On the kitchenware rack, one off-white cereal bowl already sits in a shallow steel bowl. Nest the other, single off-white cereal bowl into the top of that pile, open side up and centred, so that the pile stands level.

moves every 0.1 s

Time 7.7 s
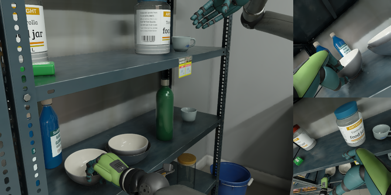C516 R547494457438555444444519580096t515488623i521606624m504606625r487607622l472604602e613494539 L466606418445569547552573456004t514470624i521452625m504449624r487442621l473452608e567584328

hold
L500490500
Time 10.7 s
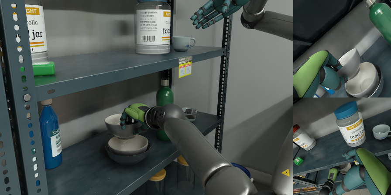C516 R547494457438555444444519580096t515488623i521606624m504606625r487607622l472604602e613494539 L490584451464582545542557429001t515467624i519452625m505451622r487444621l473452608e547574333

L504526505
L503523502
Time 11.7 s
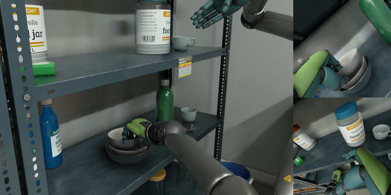C516 R547494457438555444444519580096t515488623i521606624m504606625r487607622l472604602e613494539 L491596452465583543542556428004t515470624i519451625m505450622r487443621l473452608e551578335

Lt501501500i500495501m500497500r500497500l500497500
Lt501503499i500497499m500496500r500497500l499496500
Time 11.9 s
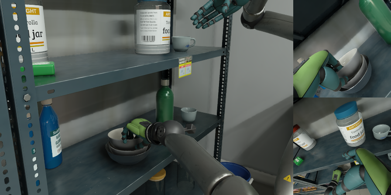C516 R547494457438555444444519580096t515488623i521606624m504606625r487607622l472604602e613494539 L491596452464583544542556428006t515470624i519449626m505448622r487441621l473449608e551578335

Lt501504500i500496499r500499500
Li500495499
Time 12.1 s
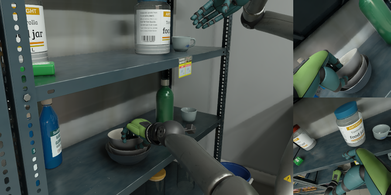C516 R547494457438555444444519580096t515488623i521606624m504606625r487607622l472604602e613494539 L491597452464583544542556429007t515469623i519447624m505446622r487440621l472447608e551578335

Lt500507501i500492500m500495501r500498500l499494500
Lt500508502i501491501m500493502r500497501l500491501
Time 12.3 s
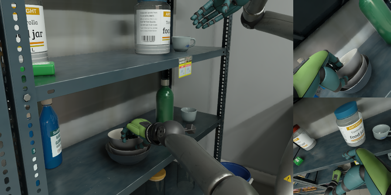C516 R547494457438555444444519580096t515488623i521606624m504606625r487607622l472604602e613494539 L491597452464583544542556429012t515470623i519442625m505443623r487439621l471445608e551578335

L501500499t500511502i502491501m499491502r500495501l500488501
L501498499t500512502l502487501
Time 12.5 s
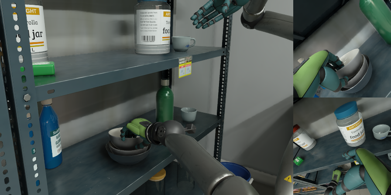C516 R547494457438555444444519580096t515488623i521606624m504606625r487607622l472604602e613494539 L491596451464583544542556429019t515471623i520436625m504437625r487436622l471438609e551578335

L501496499t500516502i501493500m499492501r500493500l502487500
L501495500t500519502i500494500m500493501l503484499
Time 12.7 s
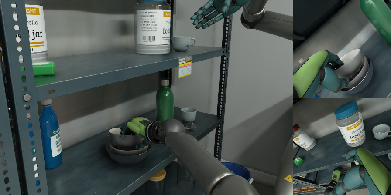C516 R547494457438555444444519580096t515488623i521606624m504606625r487607622l472604602e613494539 L491595451464583544542556429028t515476624i521433625m504433625r487431622l472432609e551578335

L502494499t500518501i500495500m500494500r500494500l504487499
L502492499t500514499i500492500m500492500r500492500l504483498
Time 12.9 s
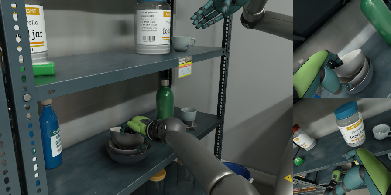C516 R547494457438555444444519580096t515488623i521606624m504606625r487607622l472604602e613494539 L492594451465583543542556429045t515490625i521429626m504429625r488426622l472424608e551578334

L502488497t500507499i500488500m500488500r500487499l505482498
L503485495t500508500i500484500m500484500r500487499l503472493
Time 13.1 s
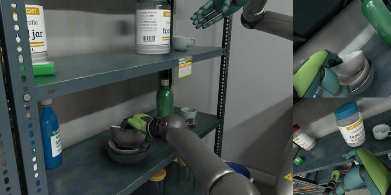C516 R547494457438555444444519580096t515488623i521606624m504606625r487607622l472604602e613494539 L492591450465583543542555428058t515494624i521421626m504421625r488415622l473413608e550577334

L507483490t500511500i500483500m500483500r500481498l503475491
L511482484t500514500i500485500m500483500r499481498
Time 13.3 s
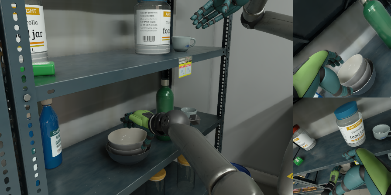C516 R547494457438555444444519580096t515488623i521606624m504606625r487607622l472604602e613494539 L493588449465583543542556429072t515499624i521412626m504412625r488409621l475397603e550575331

L517483477t500513499i500486500m500483500r499484500l499497498e510490475
L521483470i500490499m500487499r500494501l499501501
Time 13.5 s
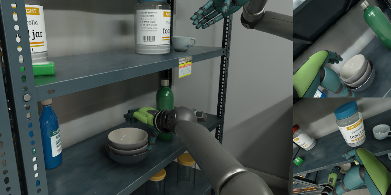C516 R547494457438555444444519580096t515488623i521606624m504606625r487607622l472604602e613494539 L497584444465583543542556428092t515509624i521402626m504401626r488395620l474393600e552573326

L523484467i500493499m500492500r500500501l499502502
L522486469i500496499m500497500r500499501l498500500
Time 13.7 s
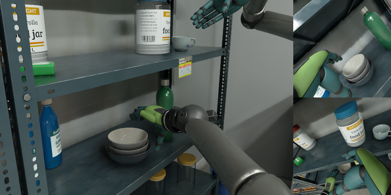C516 R547494457438555444444519580096t515488623i521606624m504606625r487607622l472604602e613494539 L502581436464583543542556429096t515512623i521398626m504394625r488395621l473395602e555568318

L518490475
L513494483l499500500
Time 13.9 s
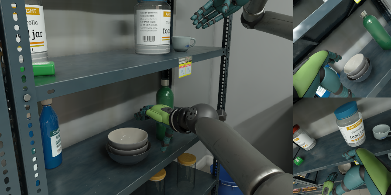C516 R547494457438555444444519580096t515488623i521606624m504606625r487607622l472604602e613494539 L507578430465583544542556429096t515512623i521395625m504393625r488393622l472395602e558564311

L507497491
L502499496l500501501
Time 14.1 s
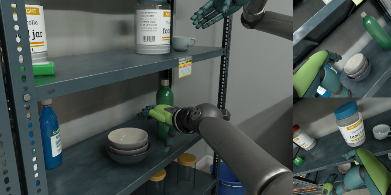C516 R547494457438555444444519580096t515488623i521606624m504606625r487607622l472604602e613494539 L508578428465583543542556428096t515512623i521396625m504393625r488393622l472395602e560562309

hold
Ll500500501
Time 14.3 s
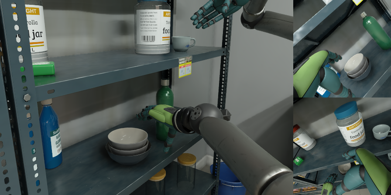C516 R547494457438555444444519580096t515488623i521606624m504606625r487607622l472604602e613494539 L508578428465583543542556428096t515512623i521396625m504393625r488393622l472396602e560562309

hold
hold
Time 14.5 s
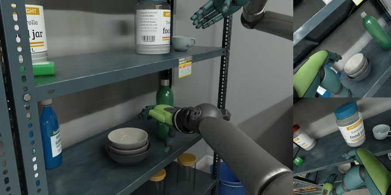C516 R547494457438555444444519580096t515488623i521606624m504606625r487607622l472604602e613494539 L508578428465583543542556428096t515512623i521396625m504393625r488393622l472397603e560562309

hold
hold
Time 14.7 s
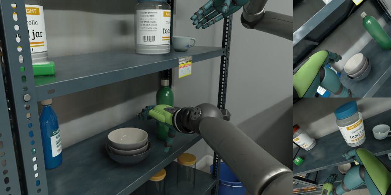C516 R547494457438555444444519580096t515488623i521606624m504606625r487607622l472604602e613494539 L508578428465583543542556428096t515512623i521396625m504393625r488393622l472397603e560562309

hold
hold
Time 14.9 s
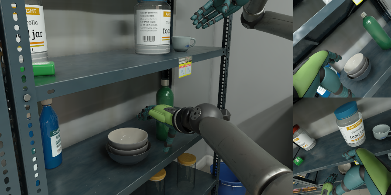C516 R547494457438555444444519580096t515488623i521606624m504606625r487607622l472604602e613494539 L508578428465583543542556428096t515512623i521396625m504393625r488393622l472397603e560562309

hold
hold
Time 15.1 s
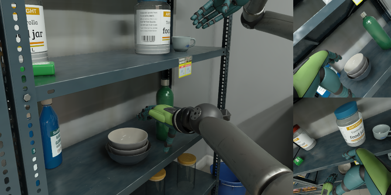C516 R547494457438555444444519580096t515488623i521606624m504606625r487607622l472604602e613494539 L508578428465583543542556428096t515512623i521396625m504393625r488393622l472397603e560562309

done
